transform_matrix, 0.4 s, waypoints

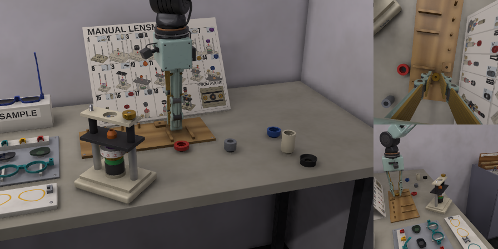R 927 427 37, 0 0 -100, 47 88 0, 27. Base. Camera 194 -435 547, 61 67 -42, 74 -67 -1
matrix: -0.884 0.467 0.005 0.927 0.467 0.884 -0.004 0.427 -0.006 -0.001 -1.000 0.037; gripper: 0.027
base: 0.000 0.000 0.000

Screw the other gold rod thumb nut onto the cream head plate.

matrix: -0.896 0.444 0.005 0.927 0.444 0.896 -0.004 0.427 -0.006 -0.001 -1.000 0.044; gripper: 0.000
